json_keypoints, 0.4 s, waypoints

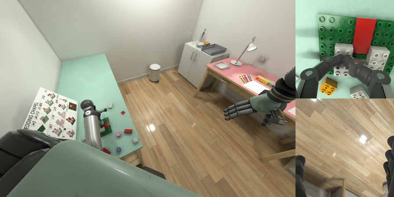R 489 -321 399, 0 0 -100, 0 100 0, 126, tips 0 -75 145, 23 74 147, 0 74 147, -23 74 147. L 359 535 46, 0 0 -100, -67 -74 0, 0, tips 0 4 143, 23 -96 135, 0 -7 146, -23 -94 136. Base. Head 20 49. Camera 123 22 800, 62 23 -75, 34 -94 0
{"right": {"points": [488.8, -321.0, 519.1, 489.0, -393.7, 398.9, 488.9, -247.6, 399.3], "thumb": [0.0, -75.3, 145.1], "index": [23.0, 73.6, 146.7], "middle": [0.0, 73.6, 146.7], "ring": [-23.0, 73.6, 146.7]}, "left": {"points": [359.0, 535.0, 165.8, 352.7, 527.2, 45.8, 366.2, 542.0, 45.8], "thumb": [0.0, 3.9, 143.0], "index": [23.0, -95.5, 135.2], "middle": [0.0, -7.4, 145.8], "ring": [-23.0, -94.4, 136.1]}, "base": [0.0, 0.0, 0.000], "head": [0.348, 0.853]}

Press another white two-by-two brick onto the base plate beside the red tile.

{"right": {"points": [491.8, -317.5, 519.0, 491.8, -390.6, 399.1, 491.7, -244.5, 399.0]}, "left": {"points": [360.4, 536.0, 165.7, 353.8, 528.0, 45.7, 367.2, 542.8, 45.7], "thumb": [0.0, -6.8, 138.3], "index": [23.0, -83.5, 142.6], "middle": [0.0, 12.1, 136.4], "ring": [-23.0, -84.8, 142.5]}, "base": [-0.1, 0.0, -0.001]}
